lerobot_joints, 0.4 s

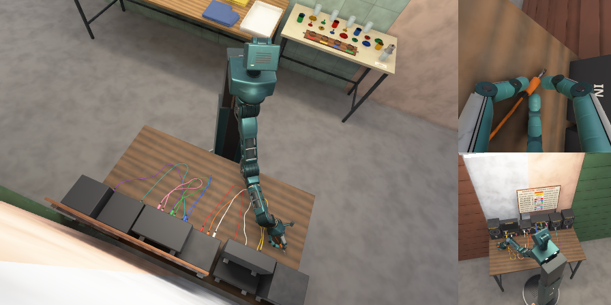R joints -10 35 60 41 -81 27, 668 211 20, 68 35 -64, 68 -63 38, 22, tips 0 -19 152, 17 10 152, -17 10 152. Torso joints 616. Base. Camera 807 -231 1374, -46 12 -88, 6 99 11
{"j1.pos": -10.2, "j2.pos": 34.7, "j3.pos": 59.7, "j4.pos": 40.9, "j5.pos": -81.5, "j6.pos": 26.6, "grip.pos": 15, "thumb_x.pos": 0.0, "thumb_y.pos": -18.7, "thumb_z.pos": 151.8, "index_x.pos": 17.0, "index_y.pos": 9.8, "index_z.pos": 152.1, "middle_x.pos": -16.5, "middle_y.pos": 9.5, "middle_z.pos": 152.2, "t1.pos": 615.7, "forward.pos": 0.0, "left.pos": 0.0, "turn_left.pos": 0.0}

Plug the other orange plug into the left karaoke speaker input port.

{"j1.pos": -10.2, "j2.pos": 34.7, "j3.pos": 59.5, "j4.pos": 40.8, "j5.pos": -81.4, "j6.pos": 26.7, "grip.pos": 8, "thumb_x.pos": 0.0, "thumb_y.pos": -13.5, "thumb_z.pos": 152.1, "index_x.pos": 13.0, "index_y.pos": 7.8, "index_z.pos": 152.1, "middle_x.pos": -12.5, "middle_y.pos": 7.5, "middle_z.pos": 152.2, "t1.pos": 615.5, "forward.pos": 0.0, "left.pos": 0.0, "turn_left.pos": 0.0}
